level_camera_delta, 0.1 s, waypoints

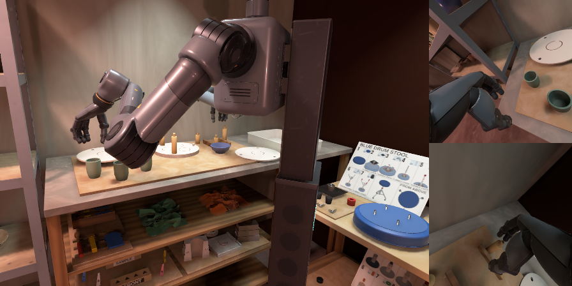R 24 276 1643, 0 100 0, 63 0 78, 54, tips 16 11 124, 27 82 125, 6 82 125, -16 82 121. L -414 229 905, 1 100 0, 97 -1 -23, 49, tips 17 -14 124, 27 -80 125, 6 -80 125, -16 -80 121. Base. Camera 1240, 1 25 97, 100 -2 0

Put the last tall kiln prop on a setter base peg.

R541499520500501500501t500499500i500500500m500500500r500500500 L501500500500500500499t500500500i500500500m500500500r500500500 B500500500
